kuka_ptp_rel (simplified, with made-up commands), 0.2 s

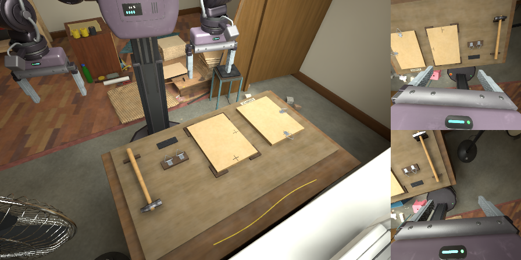R joints 144 54 -137 118 -78 25 144, 416 -277 353, 1 -1 -100, 0 -100 1, 110. L joints 132 32 -119 106 -76 32 159, 461 150 382, 1 -1 -100, 0 -100 1, 110. Torso joints 811. Base. Camera 946 -51 716, -62 21 -76, 30 96 2

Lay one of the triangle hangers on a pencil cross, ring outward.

R: PTP_REL {A1 -0.18, A2 -0.31, A3 0.12, A4 -0.17, A5 0.09, A6 0.10, A7 0.13}
L: PTP_REL {A1 -0.03, A2 0.14, A3 -0.14, A4 -0.12, A5 0.01, A6 0.00, A7 -0.27}
SET_base({forward -0.7, left 0.6, turn_left -0.06})
